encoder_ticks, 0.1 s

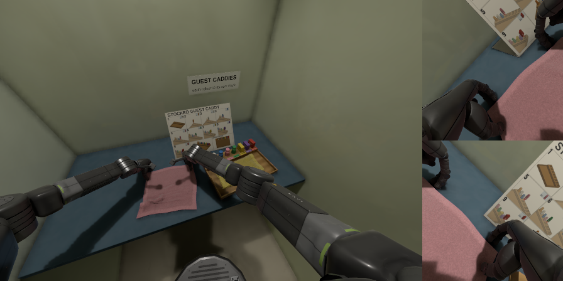R joints 56 -7 -70 36 32 -43 32, 600 71 16, 0 0 -100, 94 34 0, 44, tips 15 13 125, 24 71 125, 6 73 125, -10 40 66, -21 39 59. L joints 60 45 -90 74 43 -36 52, 564 292 16, -1 0 -100, -100 3 1, 45, tips 15 -13 124, 24 -73 126, 6 -72 125, -10 -40 65, -21 -39 59. Torso joints 391. Base. Head -6 43. Camera 74 -7 689, 73 -8 -68, -10 -99 0
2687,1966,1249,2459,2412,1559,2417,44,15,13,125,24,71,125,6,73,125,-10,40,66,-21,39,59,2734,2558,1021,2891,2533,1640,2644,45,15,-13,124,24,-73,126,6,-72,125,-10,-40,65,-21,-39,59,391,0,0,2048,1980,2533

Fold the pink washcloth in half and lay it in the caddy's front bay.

2687,1964,1249,2454,2412,1564,2415,26,15,19,125,24,67,125,6,69,125,-10,40,66,-21,39,59,2731,2556,1021,2888,2527,1644,2647,26,15,-19,124,24,-67,126,6,-67,125,-10,-41,65,-21,-39,59,391,0,0,2048,1980,2533
